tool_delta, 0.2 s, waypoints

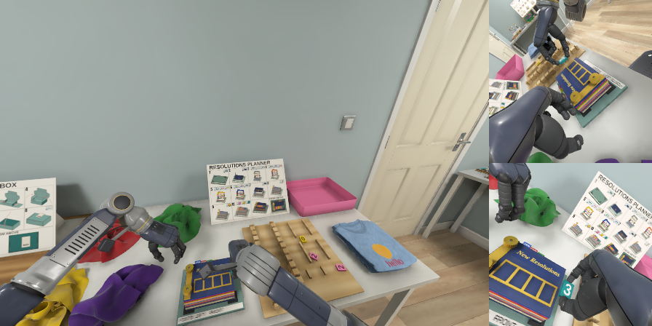R -34 515 337, -13 99 9, -19 -11 98, 15, tips 15 25 124, 15 66 126, 7 45 64, -10 41 58, -22 41 52. L -250 511 365, 0 100 0, -100 0 -3, 34, tips 15 -22 124, 23 -71 126, 6 -71 125, -10 -40 66, -22 -39 59. Base. Head -12 24. Camera 618, 0 41 91, 100 0 0

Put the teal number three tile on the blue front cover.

R519490510499501499485t500508498i501492498m500500500r500499500l500500500 L500500500500500500501t500500500i500500500m500500500r500500500l500500500 B500500500 E500500
